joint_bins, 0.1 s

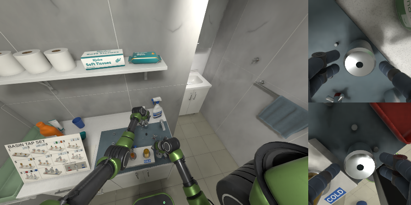R joints -12 -16 121 24 -74 141, 396 -113 983, 0 -1 -100, -63 -78 1, 59, tips 0 -38 146, 12 37 147, -12 38 147. L joints -21 38 51 20 -55 147, 690 -49 984, -1 1 -100, 67 -74 -1, 59, tips 0 38 145, 12 -37 147, -12 -38 146. Torso joints 781. Base. Camera 115 -17 1792, 71 -14 -69, -19 -98 0

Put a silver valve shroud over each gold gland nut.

128 128 128 128 128 128 100 128 129 128 128 127 128 128 127 128 128 128 127 128 129 128 100 128 127 128 128 129 128 128 128 128 128 128 128 128
